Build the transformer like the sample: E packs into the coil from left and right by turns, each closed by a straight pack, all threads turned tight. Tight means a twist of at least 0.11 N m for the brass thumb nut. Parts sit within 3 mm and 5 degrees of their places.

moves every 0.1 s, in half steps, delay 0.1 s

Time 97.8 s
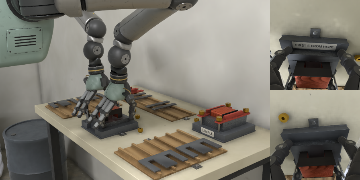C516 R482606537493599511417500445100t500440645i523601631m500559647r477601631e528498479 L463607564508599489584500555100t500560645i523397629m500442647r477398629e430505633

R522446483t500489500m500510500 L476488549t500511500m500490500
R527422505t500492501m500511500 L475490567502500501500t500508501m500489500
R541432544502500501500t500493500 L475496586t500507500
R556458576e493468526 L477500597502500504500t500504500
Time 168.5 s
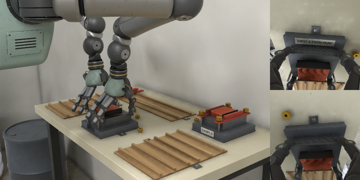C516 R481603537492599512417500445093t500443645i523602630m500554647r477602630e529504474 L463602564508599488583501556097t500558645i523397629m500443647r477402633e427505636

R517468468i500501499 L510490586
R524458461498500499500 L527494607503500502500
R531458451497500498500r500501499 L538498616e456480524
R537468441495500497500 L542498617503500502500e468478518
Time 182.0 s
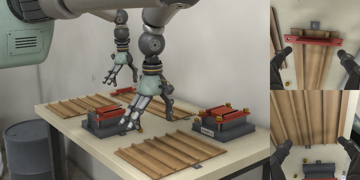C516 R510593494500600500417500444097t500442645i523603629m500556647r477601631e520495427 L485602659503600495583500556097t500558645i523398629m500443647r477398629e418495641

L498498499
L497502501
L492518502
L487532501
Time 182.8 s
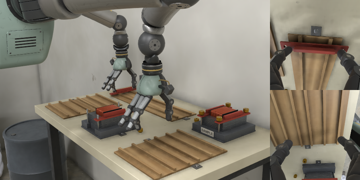C516 R510593494500600500417500444097t500442645i523603629m500556647r477601631e520495427 L483610659503600495583500556097t500558645i523398629m500443647r477398629e419500641

hold
L498498499
Lt500499500m500501500
Lt500495500m500505500
Lt500492500m500508500
Lt500490500m500510500
Lt500493501i500502501m500513501r500501501
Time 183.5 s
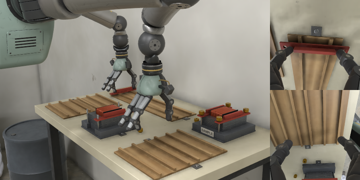C516 R510593494500600500417500444097t500442645i523603629m500556647r477601631e520495427 L483610659503600496583500556088t500553645i523398629m500448647r477398629e419500641

Lt500480500i500506505m500533497r500505504
Lt500466496i500506505m500552488r500506505
Lt500463494i500506505m500554485r500506505
Lt500460492i500506505m500555482r500506505
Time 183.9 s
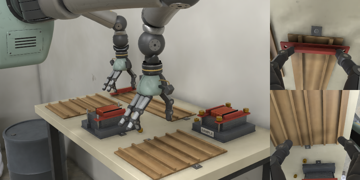C516 R510593494500600500417500444097t500442645i523603629m500556647r477601631e520495427 L483610659503600496583500556083t500552645i523403634m500451647r477402633e419500641

Lt500460492i500507505r500507505
Li500507504r500507505
Lt500462493i500507504r500507504
Li500507504m500554484r500507504
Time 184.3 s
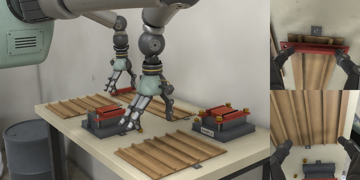C516 R510593494500600500417500444097t500442645i523603629m500556647r477601631e520495427 L483610659503600496583500556083t500551645i523411639m500451647r477410639e419500641

L498494499t500464494i500507504m500553485r500507504
L497476498i500507504r500507504
L497448493
L496416483t500465494i500504502m500552485r500504502
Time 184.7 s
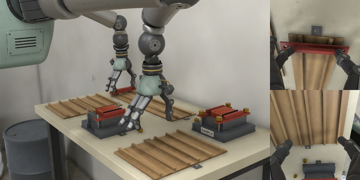C516 R510593494500600500417500444097t500442645i523603629m500556647r477601631e520495427 L483607659503600496583500556083t500551645i523419644m500451647r477418644e417497642

L492398467
L486416432
L481450398t500462493m500556483r500501500
L477478382
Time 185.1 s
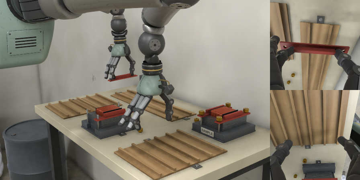C516 R510593494500600500417500444097t500442645i523603629m500556647r477601631e520495426 L481589648503600496583500556083t500551645i523422645m500450647r477421645e410487644

L478492377e498490499
L477500375
L479498376
L479498376
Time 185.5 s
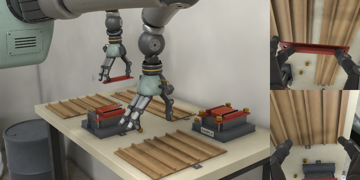C516 R510593494500600500417500444097t500442645i523603629m500556647r477601631e520495427 L477588622503600496583499556083t500551645i523422645m500451647r477422645e410486644

L477498379
L476500376
L477498375e557500470
L480498378e563498464
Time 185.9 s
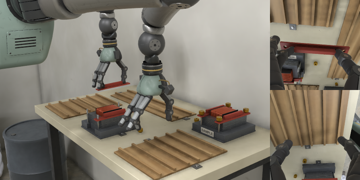C516 R510593494500600500417500444097t500442645i523603629m500556647r477601631e520495427 L473588595503600496583500556083t500551645i523422645m500451647r477422645e419487639

L478498380e567502457
L477500379
L477498386500500500500
L483498414
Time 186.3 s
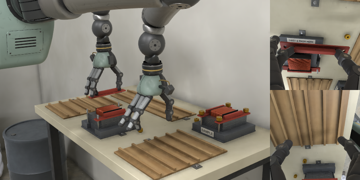C516 R510593493500600500417500444097t500442645i523603629m500556647r477601631e520495427 L469588569503600496583500556083t500551645i523422645m500451647r477422645e435488629

L486498439
L490498470
L495498492
hold
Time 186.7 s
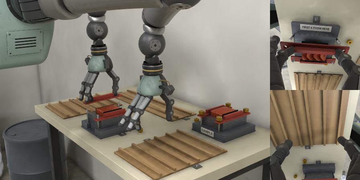C516 R510593493500600500417500444097t500442645i523603629m500556647r477601631e520495427 L467588557503600496583500556083t500551645i523422645m500451647r477422645e440489624

hold
hold
hold
L496506502
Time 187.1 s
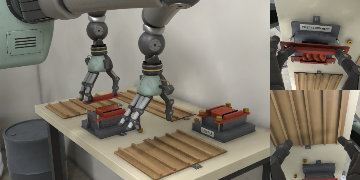C516 R510593494500600500417500444097t500442645i523603629m500556647r477601631e520495427 L467588558503600496583500556083t500551645i523422645m500451647r477422645e440489624

L494518506497500501500
L495522508
L495520508
L495514504
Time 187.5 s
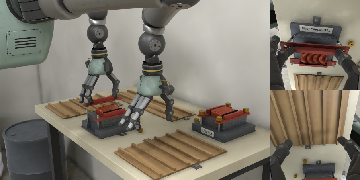C516 R510593494500600500417500444097t500442645i523603629m500556647r477601631e520495427 L466592559503600495583501556083t500551645i523422645m500451647r477422645e439492625

L497510501
L497508498
L497508498
L497504501
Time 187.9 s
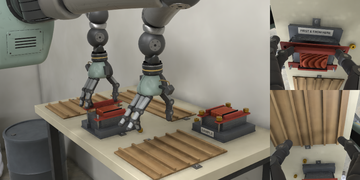C516 R510593493500600500417500444097t500442645i523603629m500556647r477601631e520495427 L466595559503600495583501556083t500551645i523422645m500451647r477422645e440494625

hold
hold
hold
L497504501
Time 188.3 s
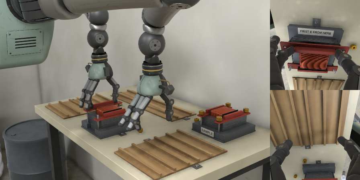C516 R510593494500600500417500444097t500442645i523603629m500556647r477601631e520495427 L466595559503600495583501556083t500551645i523422645m500451647r477422645e440494625

L498512499
L495516497
L492514497
L494508498
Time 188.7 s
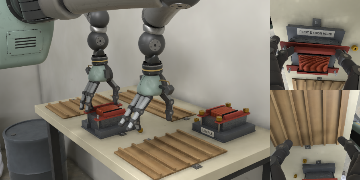C516 R510593493500600500417500444097t500442645i523603629m500556647r477601631e520495427 L466598559503600495583501556083t500551645i523422645m500451647r477422645e440496625

hold
L499504502
L502504504
L504504505
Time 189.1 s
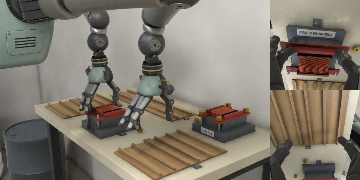C516 R510593493500600500417500444097t500442645i523603629m500556647r477601631e520495427 L466599559503600495583501556083t500551645i523422645m500451647r477422645e440497625

hold
L499502502
L496502500
hold
hold
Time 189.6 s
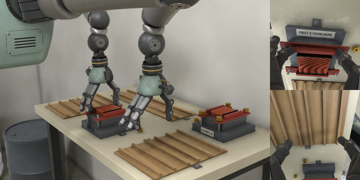C516 R510593494500600500417500444097t500442645i523603629m500556647r477601631e520495427 L466599559503600495583501556083t500551645i523422645m500451647r477422645e440497625

hold
Rt500502500m500499500r500502498 Lt500470496m500544490r500501500
Rt500505500m500496500 Lt500490500m500516500r500501500
Rt500509500m500492500 Lt500501500m500500501r500499500
Rt500511500m500490500 L497502501500502500500m500499500r500499500
Rm500489500
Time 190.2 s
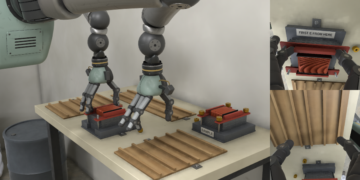C516 R510593493500600500417500444086t500447645i523603629m500551647r477600631e520495427 L466599559503600495583501556086t500553645i523422645m500449647r477421645e440497625

R500498504t500506500m500489500 L497500501500500500500t500500501m500499500
R510492518t500505500m500489500 L494488501t500502500m500499500e498484503
R523488538t500506500m500488500 L493476507
R541488563t500507500m500488500 L482470524t500501500
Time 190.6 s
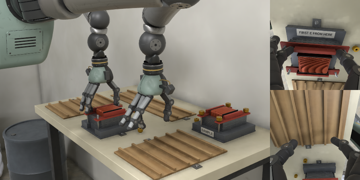C516 R512592496500600500417500444066t500454645i523603629m500538647r477600631e522493431 L466597559503600495583501555089t500554645i523422645m500447647r477421645e440494625

R556492585t500508500m500489500 L468474544502500501500t500506500i500476484m500496500r500476484
R561494598t500509500m500495500 L456482562t500504500
R564496602t500511500m500496500 L450492572502500501500
R565496600t500512500e516492598 L448498576502500501500t500502500
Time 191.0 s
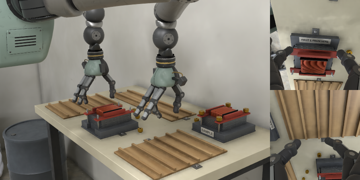C516 R525591514500600500417499444047t500463645i523603629m500527647r477600631e527492450 L459593569502600496583501556096t500558645i523402633m500444647r477402632e428491635

R564496597t500508498i500498502m500485496r500501499e510492601 L447498573503500502500
R567496596t500501500i500500501m500499500r500502498e504496606 L447496573
R567498596t500502500m500502500 L447496573503500502500t500502500m500501500
R567504596t500502500r500504496 L447500573t500494501i500502502m500511501r500502502e410494533
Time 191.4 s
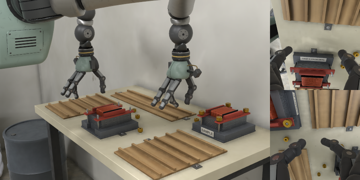C516 R540591536500600500417499444032t500471645i523602629m500521646r477600632e528491472 L448592586501600497583501555098t500560645i523398629m500444647r477398629e409490645

R564514594 L450498572503500502500t500498500i500499500m500500499r500499500
R552542575t500502500i500501499 L453498567m500497499
R538570552 L458498559
R522570528i500502498 L469498542503500499500m500497500
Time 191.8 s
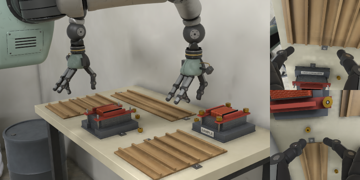C516 R552597554499600500417499444034t500473645i523601631m500525646r477600632e525498493 L438593601500600499583501555095t500558646i523398630m500445647r477398629e389490650

R511552509501500498500 L481496526
R504528498 L491498511502500501500i500498498
L497498501
hold
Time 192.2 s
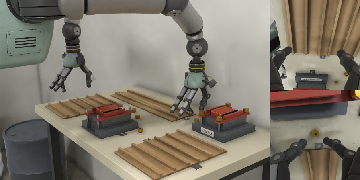C516 R554607557500600500417500444034t500473645i523601631m500525646r477600632e523503497 L434592607500600500583500555097t500558645i523399631m500443647r477399630e384491651

hold
hold
hold
hold
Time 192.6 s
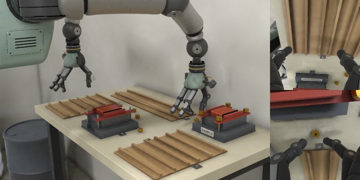C516 R554607557500600500417500444034t500474645i523601631m500525646r477600632e523503497 L434592607500600500583500555097t500558645i523399631m500443647r477399630e384491651

R499498494
hold
hold
R499498497
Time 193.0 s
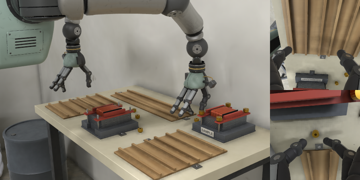C516 R554607557500600500417500444034t500474645i523601631m500525646r477600632e523503497 L434592607500600500583500555097t500558645i523399631m500443647r477399630e384491651

hold
R498504496
R499516494
R500526493
R500528493
R498524496
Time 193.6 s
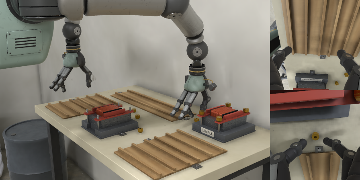C516 R554611556500600500417500444034t500474645i523601631m500525646r477600632e523506497 L434592607500600500583500555097t500558645i523399631m500443647r477399630e384491651

R497520498
R499512497
hold
hold
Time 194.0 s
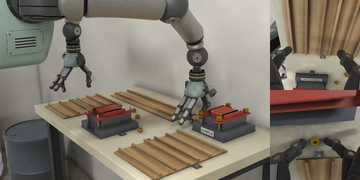C516 R555615556500600500417500444034t500474645i523601631m500525646r477600632e522508498 L434592607500600500583500555097t500558645i523399631m500443647r477399630e384491651

R497498498
hold
Rt500503500i500502498m500497500r500503497
Rt500507500m500493500
Rt500510500m500490500
Rt500511500m500489500r500503497
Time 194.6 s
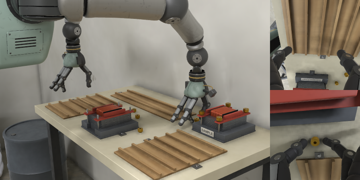C516 R554615556500600500417500444026t500477645i523600631m500521646r477599632e522508498 L434592607500600500583500555097t500558645i523399631m500443647r477399630e384491651

Rt500502499i500502498m500497499
Rt500506498i500500499m500490496r500501499
Rt500511495i500497502m500482492r500499501
Rt500514495i500495504m500479491r500496503
